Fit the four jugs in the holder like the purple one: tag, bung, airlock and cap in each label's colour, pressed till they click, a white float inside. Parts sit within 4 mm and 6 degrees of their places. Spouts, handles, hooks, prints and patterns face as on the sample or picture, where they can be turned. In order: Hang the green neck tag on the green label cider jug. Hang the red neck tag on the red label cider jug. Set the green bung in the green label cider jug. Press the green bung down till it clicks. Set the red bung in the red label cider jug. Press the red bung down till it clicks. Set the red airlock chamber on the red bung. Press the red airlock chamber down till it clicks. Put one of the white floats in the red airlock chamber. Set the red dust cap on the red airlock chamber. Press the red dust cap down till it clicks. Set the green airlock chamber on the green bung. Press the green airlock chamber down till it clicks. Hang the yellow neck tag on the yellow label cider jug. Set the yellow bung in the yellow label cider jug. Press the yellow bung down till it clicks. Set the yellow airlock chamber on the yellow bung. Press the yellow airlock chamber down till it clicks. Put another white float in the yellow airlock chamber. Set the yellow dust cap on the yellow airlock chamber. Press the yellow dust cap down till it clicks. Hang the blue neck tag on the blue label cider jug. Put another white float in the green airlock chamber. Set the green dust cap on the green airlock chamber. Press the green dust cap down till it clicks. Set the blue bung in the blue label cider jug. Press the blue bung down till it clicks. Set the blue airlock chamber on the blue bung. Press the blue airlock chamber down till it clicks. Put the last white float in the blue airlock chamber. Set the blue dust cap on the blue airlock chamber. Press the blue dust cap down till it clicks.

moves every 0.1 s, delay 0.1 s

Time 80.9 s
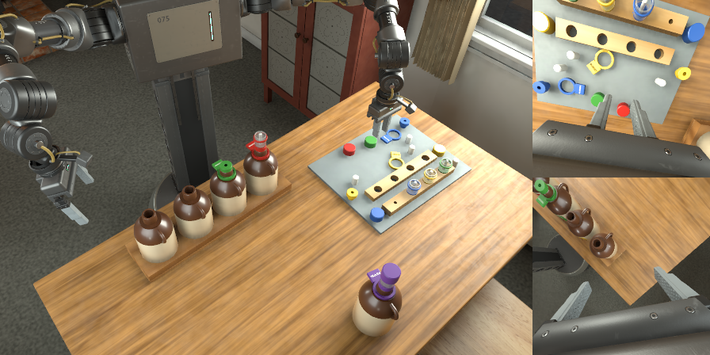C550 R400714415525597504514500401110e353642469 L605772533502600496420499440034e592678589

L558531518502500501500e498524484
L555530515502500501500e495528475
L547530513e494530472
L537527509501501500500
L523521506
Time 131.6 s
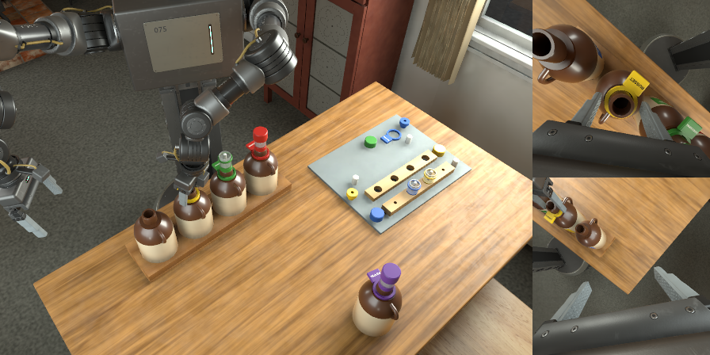C550 R381714407526597500501500400110e342642467 L449762459482598509541499591067e508662486

L511480495499498500484
L526485490500494499500
L543492484500490498500
L559501481500487498500
L566506481499485498500
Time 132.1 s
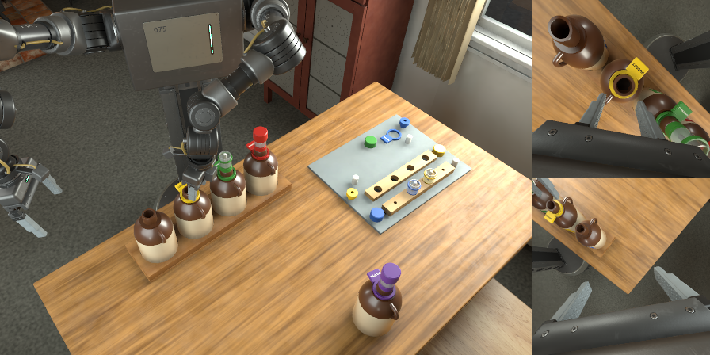C550 R381714407526597500501500400110e342642467 L461755455483598506532500595051e518658488

L569510486499484497500
L568512490499484497500
L568514495500484497500e539504511
L568515499500484497500e541507513
L568516504500484496500e546514516
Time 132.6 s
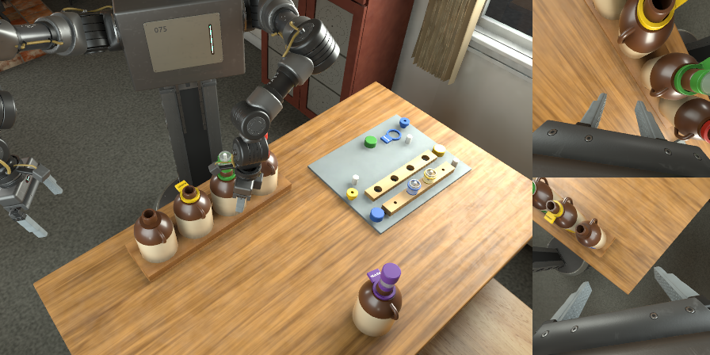C550 R381714407526597500501500400110e342642467 L493760449486599501507499600051e538660493

L567517509500484496500
L566518514500484497500
L565518518500484497500e545517524
L563519522500485497500e545519527
L562520526501485497500
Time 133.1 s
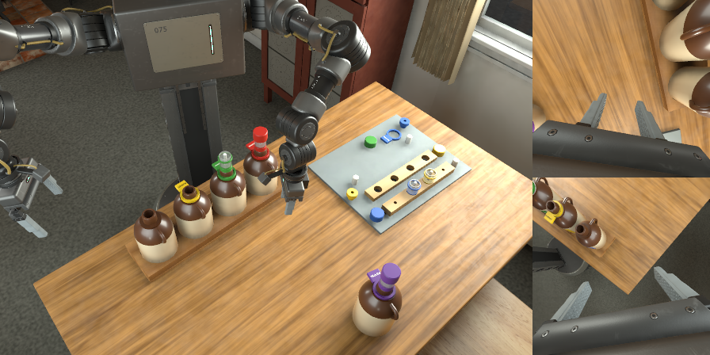C550 R381714407526597500501500400110e342642467 L525769455491600498480500598051e561669504

L560520529501485497500
L558520533501485497500e539519535
L556520536501486497500e537519537
L555521538501487497500e535518539
L552522539501487497500e532521540
